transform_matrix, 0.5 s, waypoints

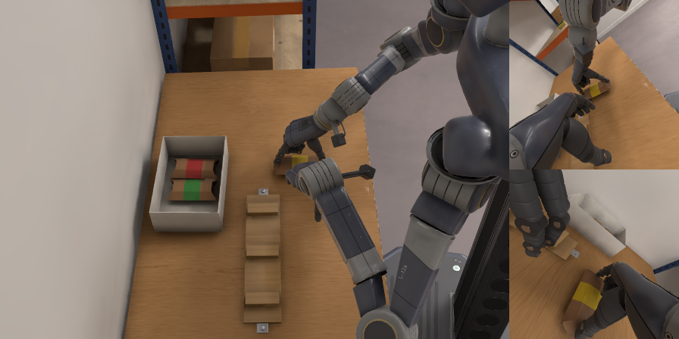R 396 -94 780, 0 -1 -100, 99 12 0, 72, tips 15 -13 123, 15 106 123, 6 43 74, -10 41 66, -21 39 59. L 345 69 845, 0 0 -100, -37 93 0, 84, tips 15 3 124, 21 -96 125, 4 -96 125, -13 -97 121, -27 -96 106. Base. Camera 249 951 1993, 16 -63 -76, -98 -19 -5
right matrix: -0.121 0.993 -0.001 0.396 0.993 0.121 -0.005 -0.094 -0.005 -0.001 -1.000 0.780; gripper: 0.072; thumb: 0.015 -0.013 0.123; index: 0.015 0.106 0.123; middle: 0.006 0.043 0.074; ring: -0.010 0.041 0.066; little: -0.021 0.039 0.059
left matrix: -0.931 -0.365 0.001 0.345 -0.365 0.931 0.001 0.069 -0.002 0.000 -1.000 0.845; gripper: 0.084; thumb: 0.015 0.003 0.124; index: 0.021 -0.096 0.125; middle: 0.004 -0.096 0.125; ring: -0.013 -0.097 0.121; little: -0.027 -0.096 0.106
base: 0.000 0.000 0.000

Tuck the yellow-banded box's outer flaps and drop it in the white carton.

right matrix: -0.121 0.993 0.004 0.396 0.993 0.121 0.004 -0.094 0.003 0.005 -1.000 0.770; middle: 0.006 0.044 0.073; ring: -0.010 0.041 0.065; little: -0.022 0.039 0.058
left matrix: -0.931 -0.365 0.002 0.346 -0.365 0.931 0.001 0.069 -0.002 0.000 -1.000 0.845; index: 0.021 -0.097 0.125; ring: -0.013 -0.096 0.121; little: -0.027 -0.098 0.106
